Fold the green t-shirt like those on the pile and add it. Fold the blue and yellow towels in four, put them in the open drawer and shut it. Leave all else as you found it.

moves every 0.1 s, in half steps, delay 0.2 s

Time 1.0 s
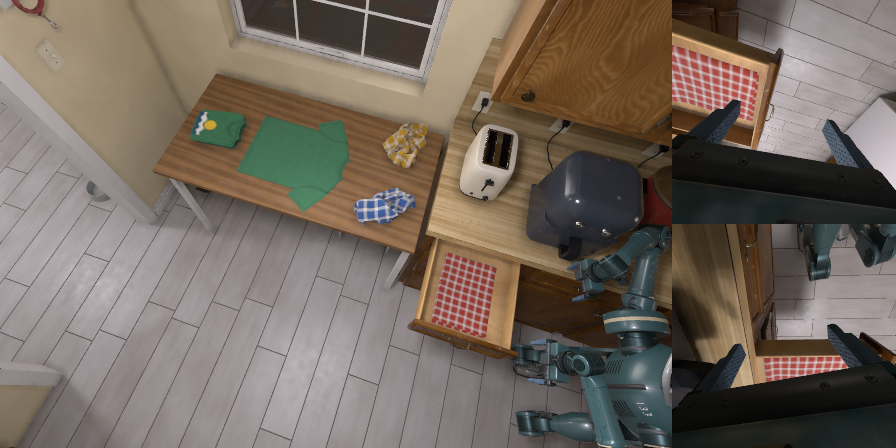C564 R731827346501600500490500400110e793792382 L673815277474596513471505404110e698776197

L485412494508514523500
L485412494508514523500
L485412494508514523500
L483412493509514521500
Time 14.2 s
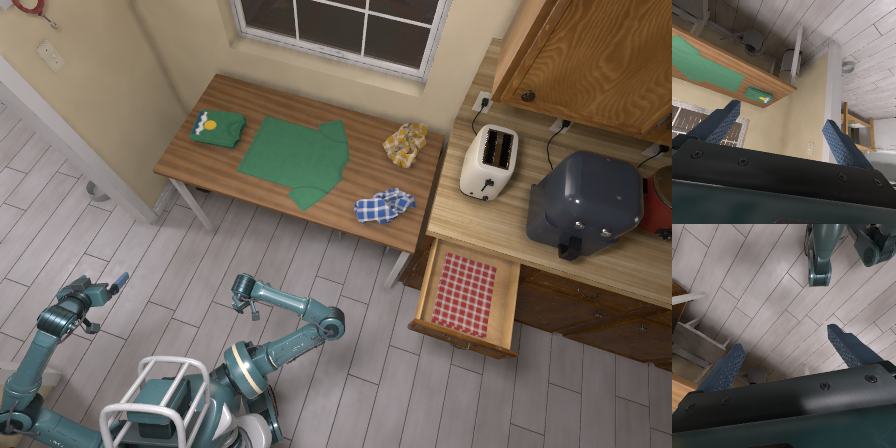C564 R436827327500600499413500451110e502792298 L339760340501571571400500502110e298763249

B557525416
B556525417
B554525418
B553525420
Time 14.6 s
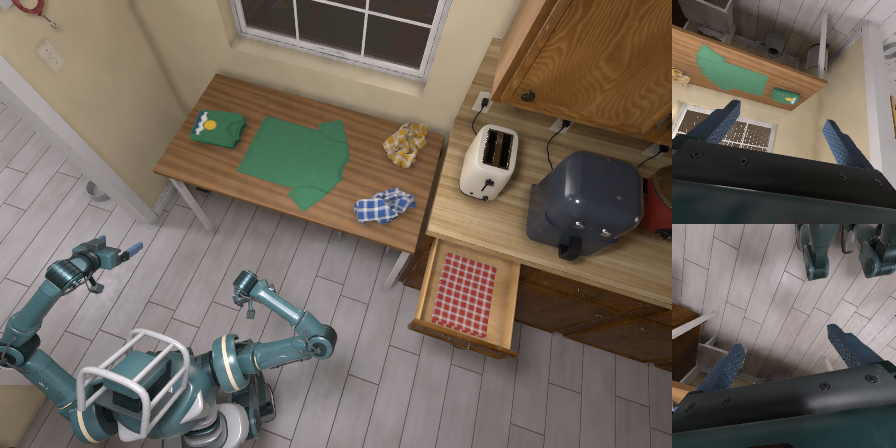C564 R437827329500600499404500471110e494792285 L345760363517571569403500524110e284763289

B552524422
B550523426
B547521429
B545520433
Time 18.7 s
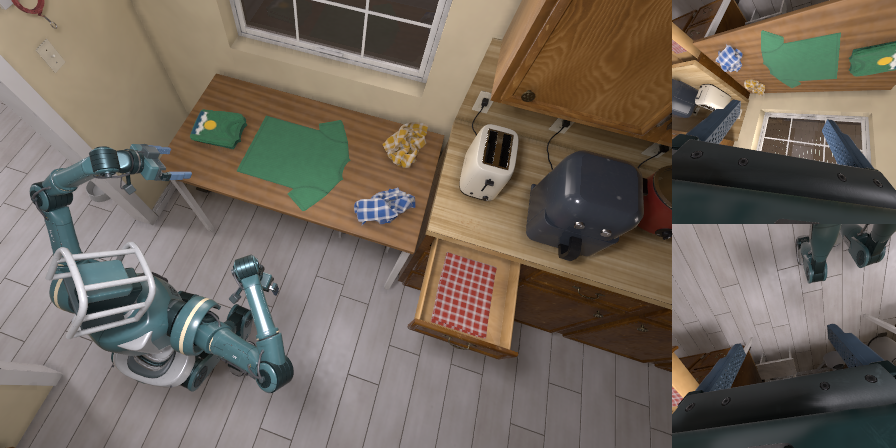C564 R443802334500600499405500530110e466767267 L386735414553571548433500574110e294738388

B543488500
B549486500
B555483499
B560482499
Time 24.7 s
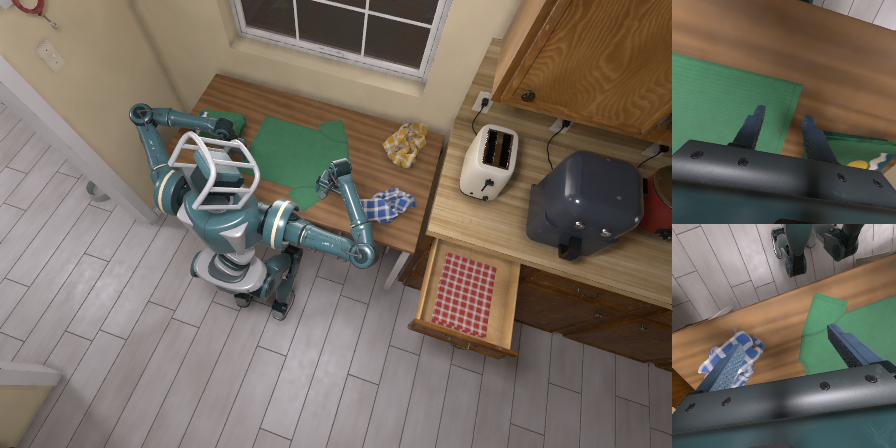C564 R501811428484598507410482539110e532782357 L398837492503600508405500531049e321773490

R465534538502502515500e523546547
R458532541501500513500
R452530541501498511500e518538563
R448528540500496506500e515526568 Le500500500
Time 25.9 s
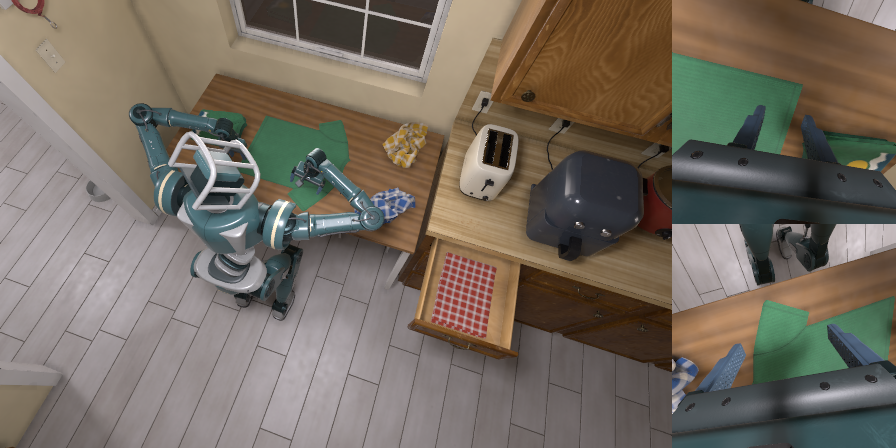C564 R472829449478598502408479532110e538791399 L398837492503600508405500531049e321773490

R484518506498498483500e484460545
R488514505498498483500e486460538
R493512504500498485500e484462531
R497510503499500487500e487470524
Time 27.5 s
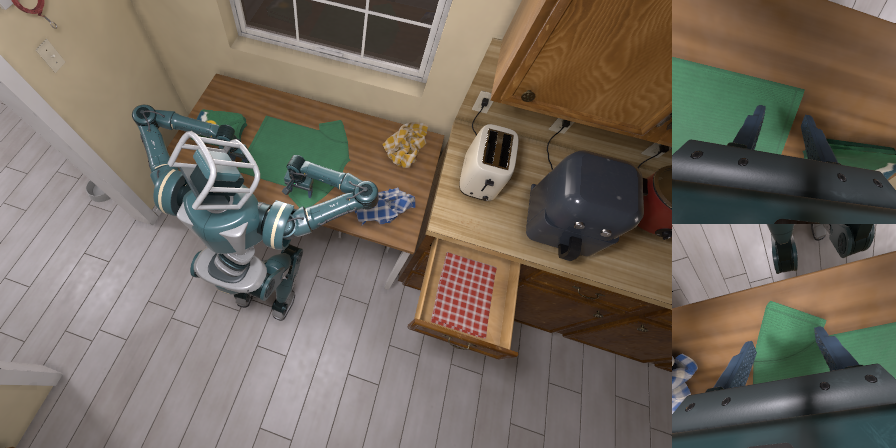C564 R468847448500600500405500531069e534782413 L397847492503599511405500531049e322777492

R503546490e505516497 L501538498504500499500
R503540495 L500536500
R502534499 L500534500
R500532500 L499532502
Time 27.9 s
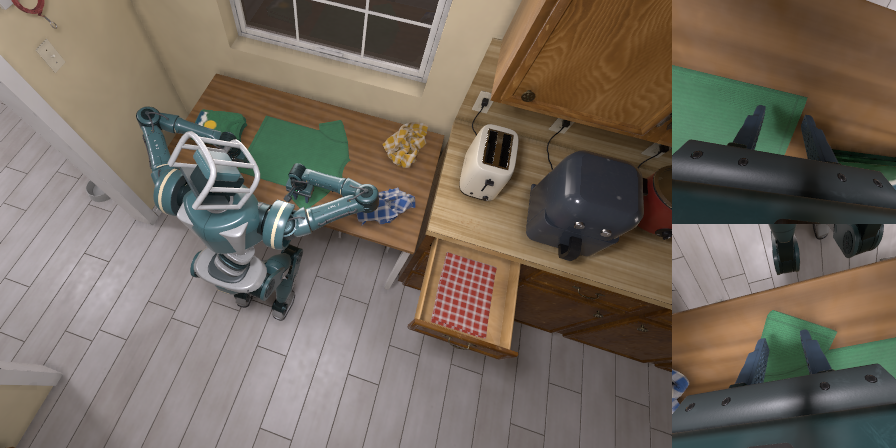C564 R469856447500600501405500531041e535786413 L398856491504599513405500530049e323782493

R500530500 L500530500
R500518500 L500518500
R500506500
hold
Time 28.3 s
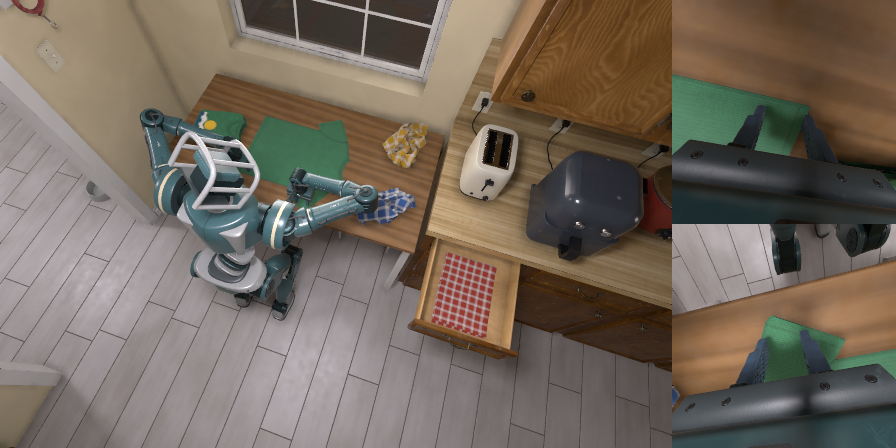C564 R469862447500600501405500531041e535790414 L398862491504599513405500530049e324785494

hold
L500502500
R500502500 L500504500
R500504500 L500506500
R500506500 L499506502
R500506500 L499506502
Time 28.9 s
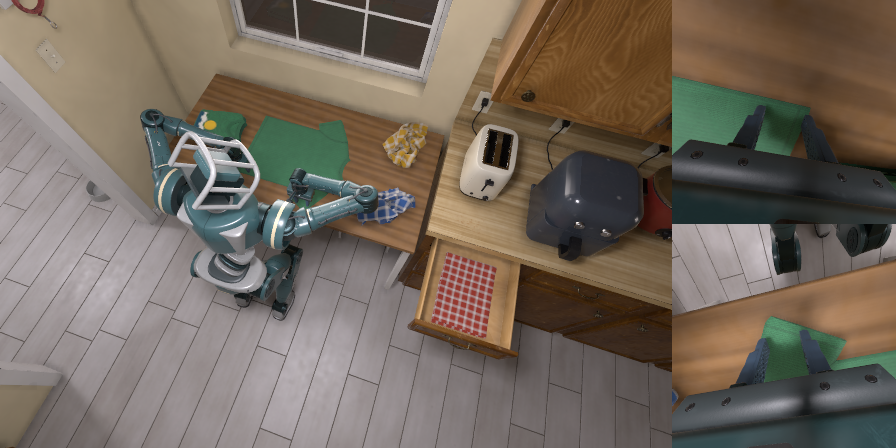C564 R469862447500600501405500531041e535790414 L398863491504599513405500530049e324785494

R500506500 L500506500
R500506500 L500506500
R500504500 L502506501
R500504500 L502506501
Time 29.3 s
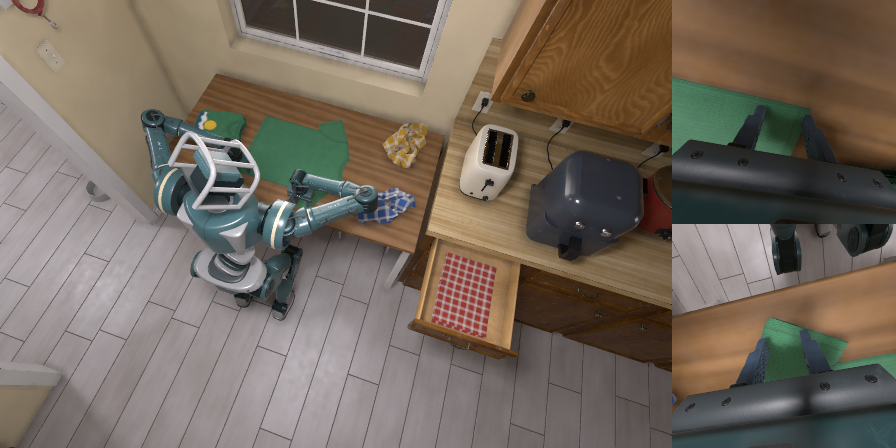C564 R469864446500600501405500531041e535790414 L397864492504599513405500530049e324786495

R500506500 L500504500
R500506500 L499504502
R500504500 L499506502
R500504500 L499506502
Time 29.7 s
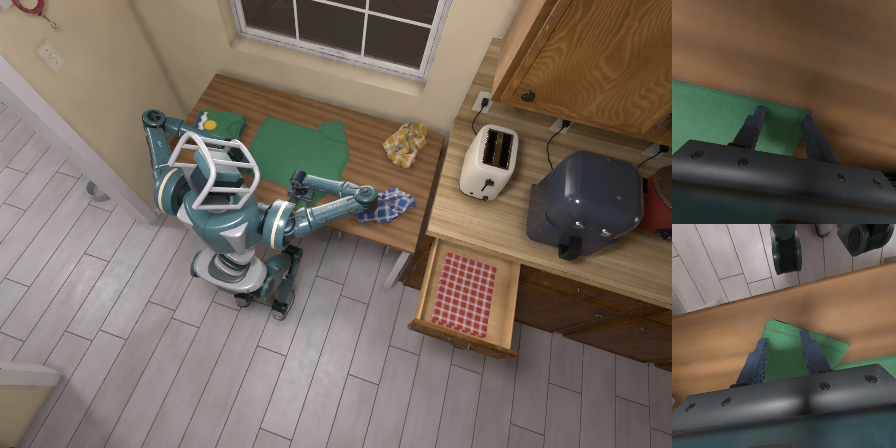C564 R469865447500600501405500531041e535791414 L398865492504599513405500530049e324786495

R500506500 L500506500
hold
R500502500
hold
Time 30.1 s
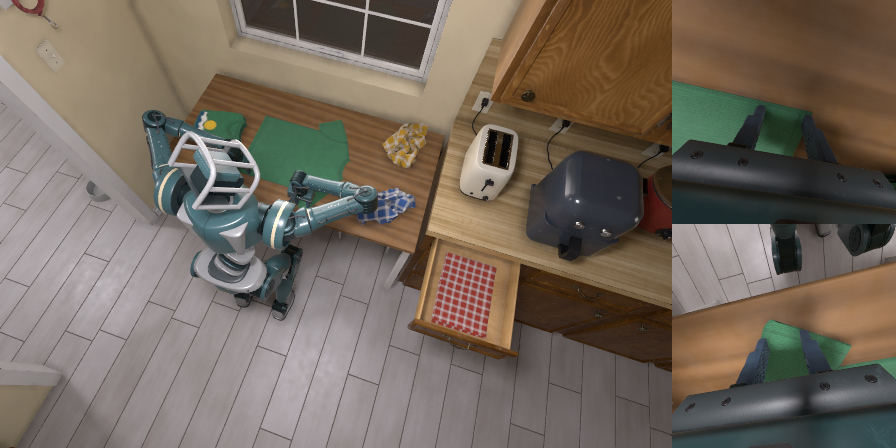C564 R469866446500600501405500531041e534792414 L398866492504599513405500530049e324787495

hold
L502502501
R500504500 L501504502
R500506500 L499506502
R500506500 L500506500
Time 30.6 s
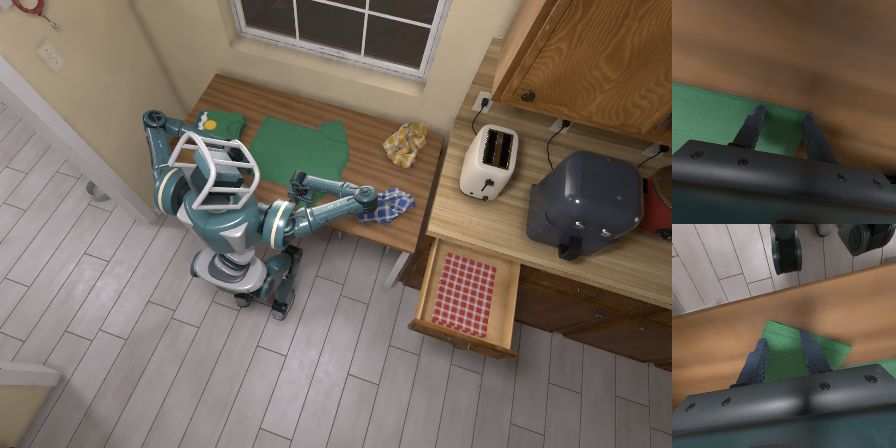C564 R469866446500600501405500531041e534792414 L398867492504599513405500530049e325787495

R500504500 L500506500
R500506500
R500506500
R500506500
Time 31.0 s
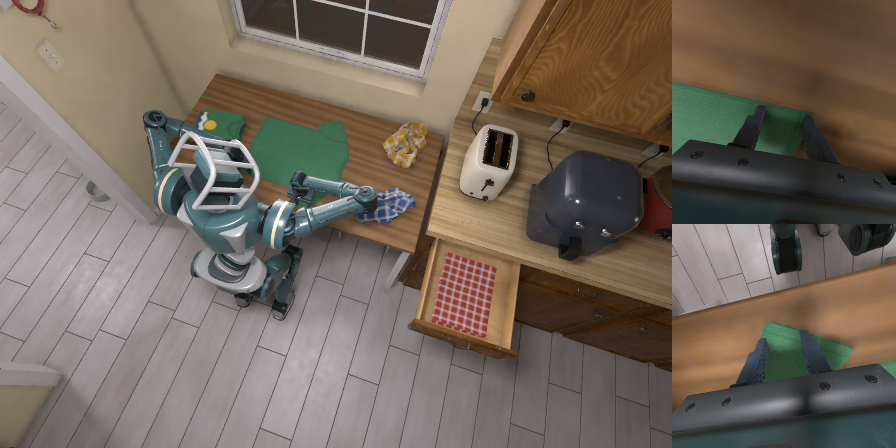C564 R469867446500600501405500531041e534792415 L398867492504599513405500530049e325787495

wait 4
R500504500498502499495 L500506500500500500494
L502506499
R500506500500500500492 L504506499500500500490
R502504501 L505506497
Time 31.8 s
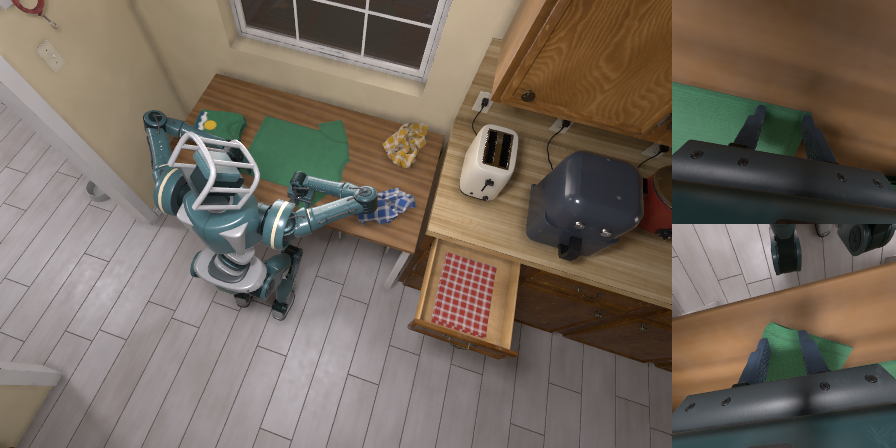C564 R469867447500600500405500531036e534792415 L398867492504599514405500530043e325787495

R502504499499500498495 L507506498500500500492
R502506501 L507506498
R502506501498500499495 L505506497498500499494
R502504499500500500500 L505506497
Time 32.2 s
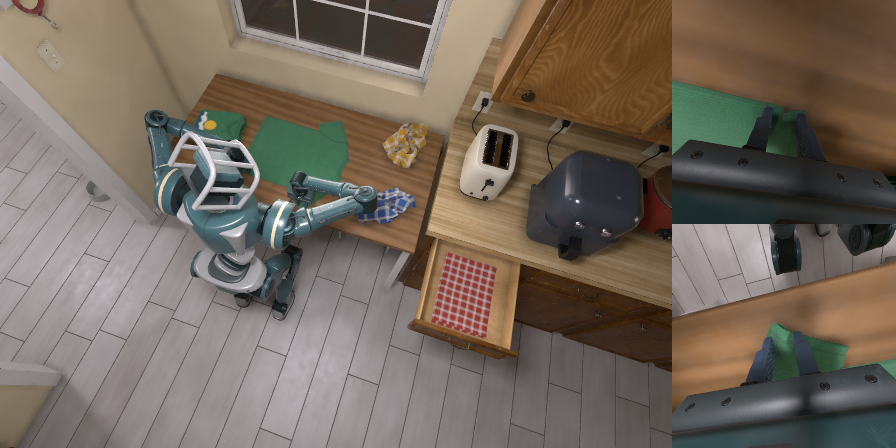C564 R469867447500600501405500531025e534792415 L399867492504599514405500530030e326787496

R502504499500500500494 L507506498500500500494
L507506496500500500500
R502506501498500499495 L507506498498500499493
L507506498
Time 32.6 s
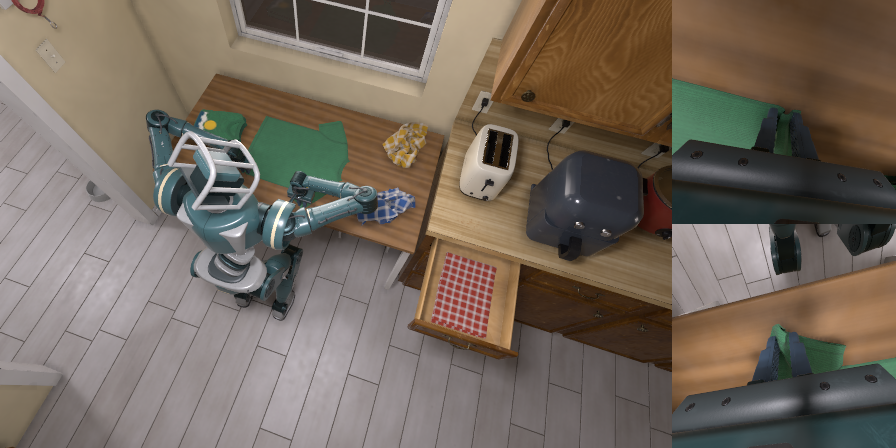C564 R469867447500600501405499531015e534792415 L400867491504599514405500530018e328788496

R502506499501500498497 L505506497500500500496
L507506498
R502506499498500499495 L507506498500500500495
L507506498
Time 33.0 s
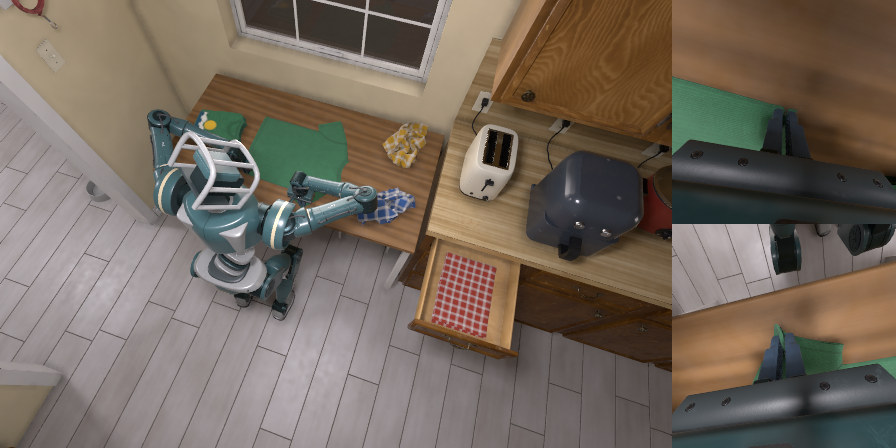C564 R469867447500600501405500531006e534792415 L402867491504599514405500530006e329788497

hold
hold
L501506498
R502504499
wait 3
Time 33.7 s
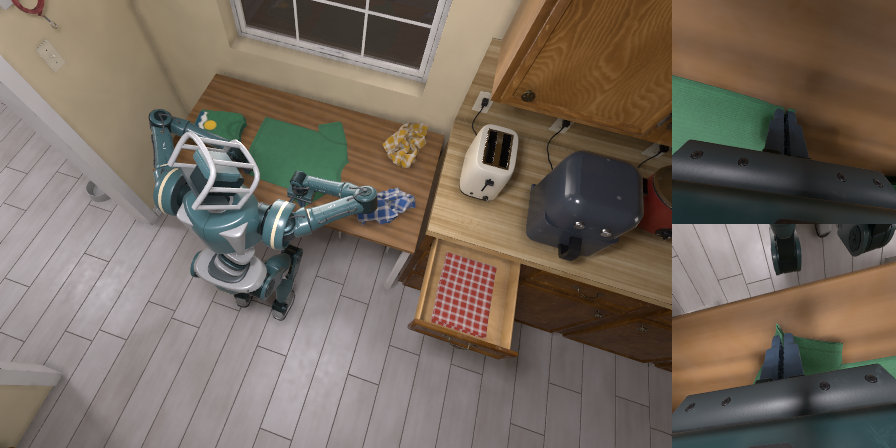C564 R469867447500600500405500531003e534792415 L402867491504599514405500530004e330788497

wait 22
R501482502 L502498501496500501500
R503460505498500499500 L501488502493500502500
R503450511498500501500 L501480504491500502500
R506450516 L502476507491500502500
R508450525496500501500 L503478511491500504500
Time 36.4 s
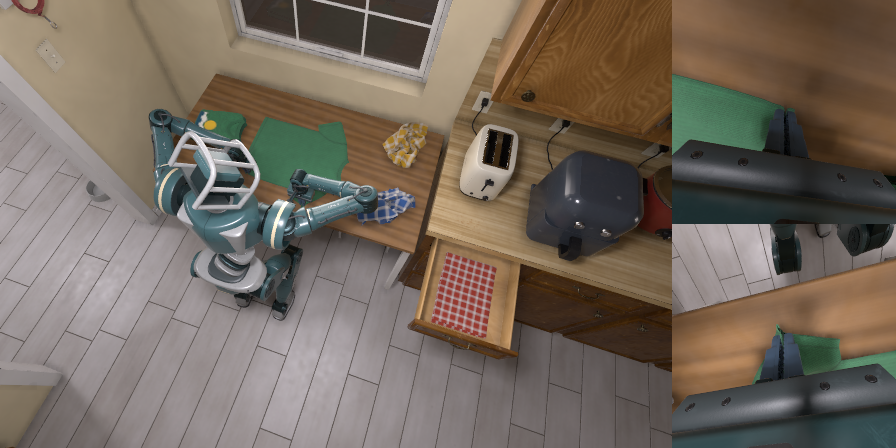C564 R469862447500600500405500531003e535789414 L403865491503599511405500530004e329787497

R509452529 L503480513491500504500
R511456536496500501500 L504478516489500503500
R512458539 L506480518488500505500
R515462543496500501500 L507482519486500505500
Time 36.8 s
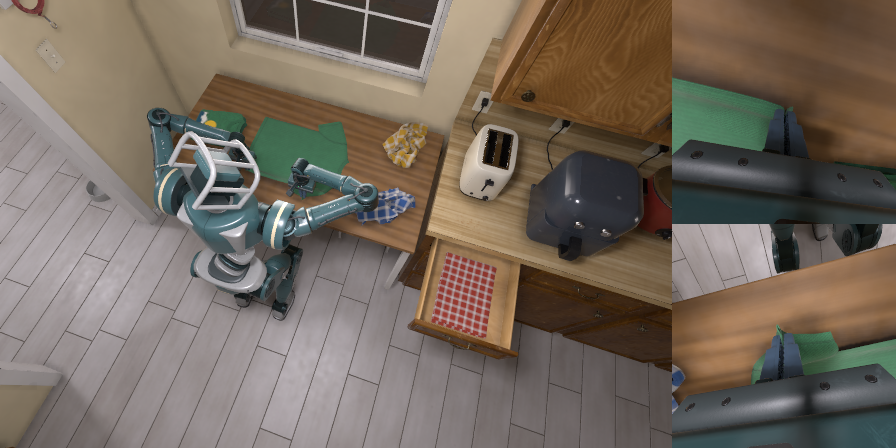C564 R471850454499600497405500531003e534785414 L403860494501600502405500530004e330785497

R516464548496500501500e489480518 L507484520486500505500
R517468552496500501500e489478520 L506486524486500505500
R518472557496500501500 L506488524486500505500
R519478559496500501500 L508490525486500505500
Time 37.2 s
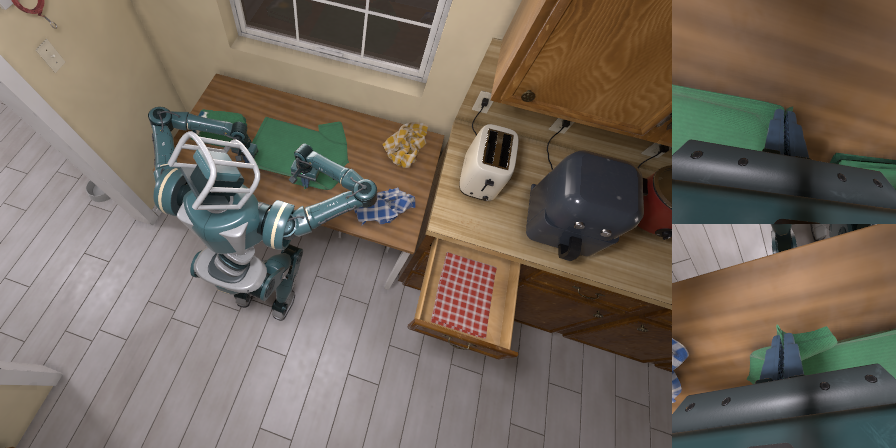C564 R474843463498600494405500531003e532781418 L405856498498600493405500531004e333785497

R519482561496500501500 L507492527486500505500
R521486561496500501500 L507494527486500505500
R520492563496500501500 L507494527484500504500
R520498563496500501500 L509498529484500504500
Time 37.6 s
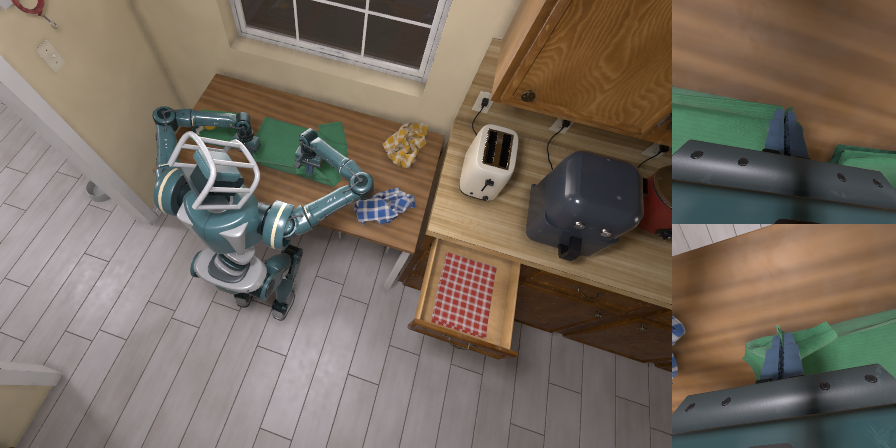C564 R479838476497599490405500531003e528780425 L406854503494598483405500531004e337786499

R520502563496500501500 L509500529484500504500
R520506563496500501500 L507502527486500505500
R520512563498500501500e471504540 L507504527486500505500
R521516560498500501500 L507506527486500505500
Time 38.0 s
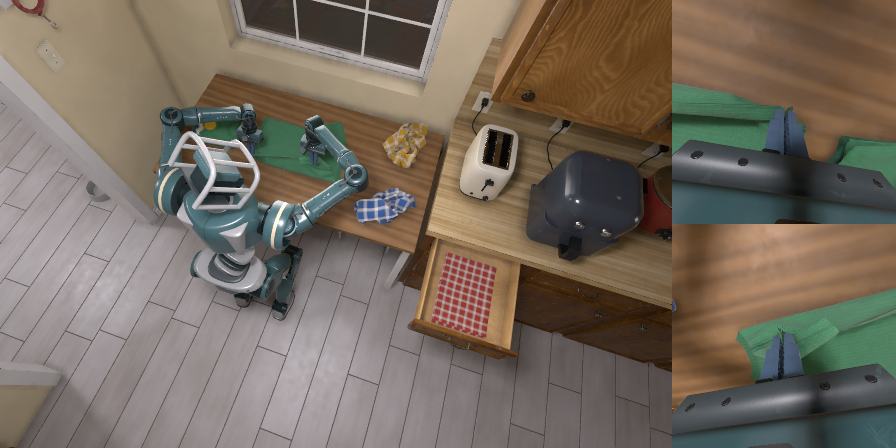C564 R483838491495599485405500531003e523781434 L409854510491595470405500531004e344788500

R520520557496500501500 L508508525486500505500
R517526552 L506510524486500505500
R516530550496500499500 L506512522486500505500
R517534546496500501500 L505516520488500505500
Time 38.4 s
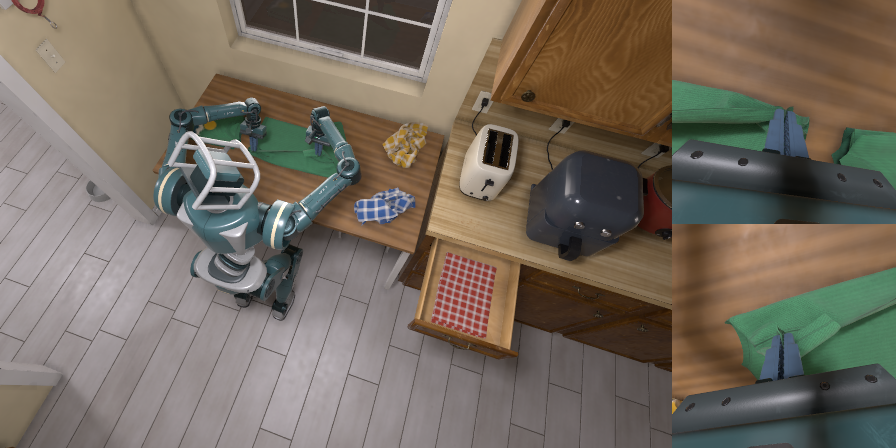C564 R488842504494598482405500531003e516784442 L410855516488591460405501531004e352792501

R514538541 L505516520490500506500
R513542537498500499500 L504518518491500504500
R512544532498500499500 L505518514491500504500
R510546525498500501500 L501522511491500504500
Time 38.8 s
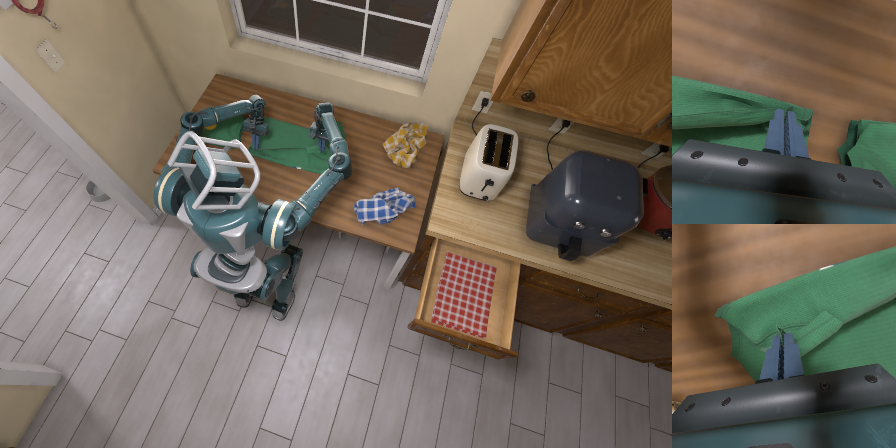C564 R490849512493598480405500531003e507789450 L411858520485587453405500531004e361797500

R507548519 L502522509491500504500
R505550514498500499500 L501522504491500502500
R502548509 L501520502493500502500
R501530504 L501514502
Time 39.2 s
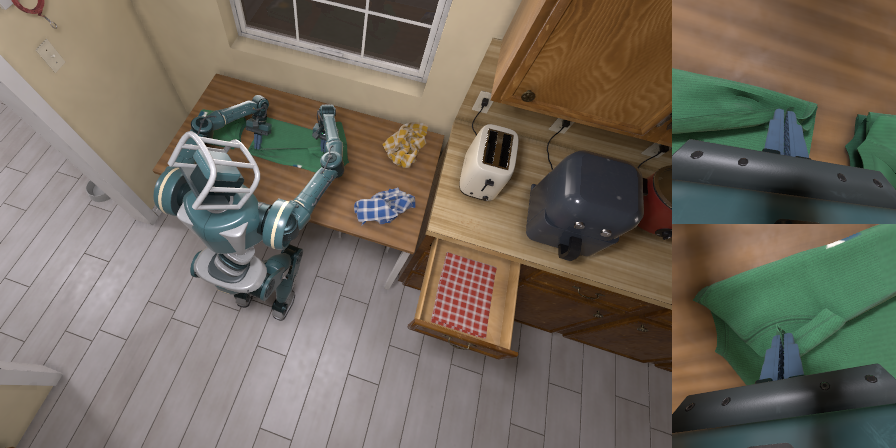C564 R492859517493597478405500531003e501796455 L412863522483583447405500531004e370802499

R502510501
hold
hold
hold
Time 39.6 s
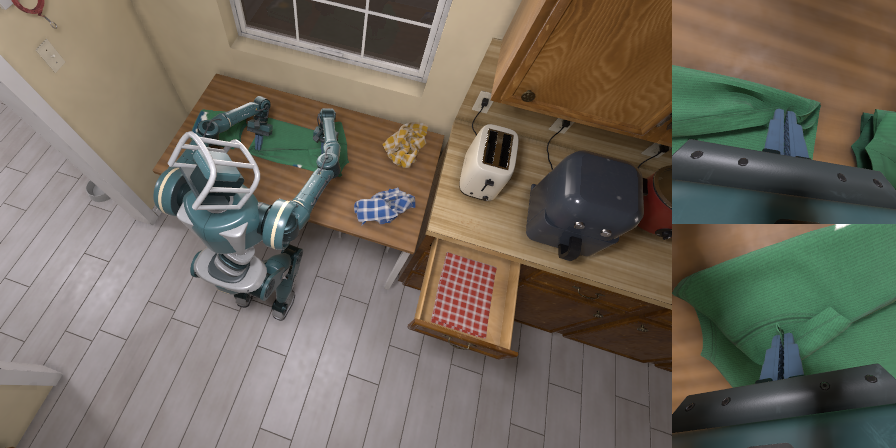C564 R492864517493597478405500531003e499799456 L412864522482582445405500531004e372803498

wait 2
R497484489 L497498495504500499500
R494468478 L497490489509500498500
R491460471 L495484486509500496500
R489462470 L493480486509500496500
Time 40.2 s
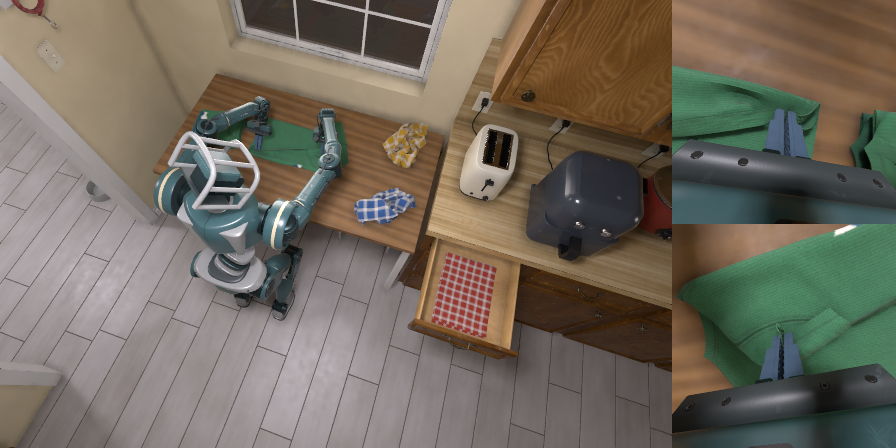C564 R492861515493597478405500531003e503796453 L412863521483583447405500531004e368801499

R489462470498502501500 L493480486509500498500
R489462470 L495480486509500498500e465472505
R489462472 L495482486509500498500e470474502
R489462472 L495482486509500496500e468476502
